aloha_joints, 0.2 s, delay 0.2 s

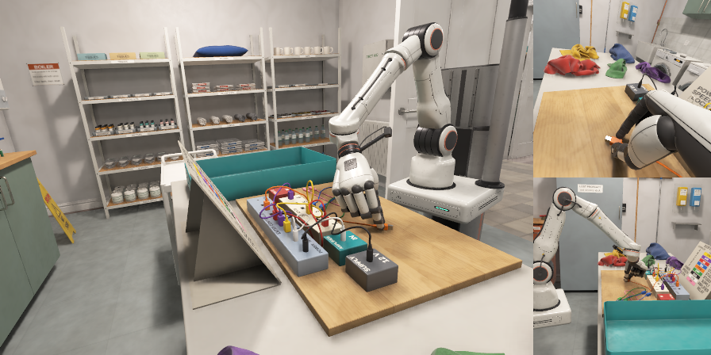R joints 7 14 119 -102 -53 116, 572 123 42, -15 35 -92, 85 53 6, 0, tips 22 50 177, 23 80 178, 9 62 98, -14 57 87, -30 57 78. Torso joints 390. Base. Camera 1194 536 388, -53 -80 -29, -82 57 -6
[0.119, 0.237, 2.069, -1.782, -0.918, 2.018, 0.00, 0.022, 0.050, 0.177, 0.023, 0.080, 0.178, 0.009, 0.062, 0.098, -0.014, 0.057, 0.087, -0.030, 0.057, 0.078, 0.390, 0.000, 0.000, 0.000]

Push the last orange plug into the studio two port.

[0.121, 0.195, 2.050, -1.821, -0.953, 2.099, 0.00, 0.023, 0.059, 0.174, 0.025, 0.072, 0.175, 0.009, 0.062, 0.092, -0.014, 0.058, 0.081, -0.030, 0.059, 0.073, 0.390, 0.000, 0.000, 0.000]
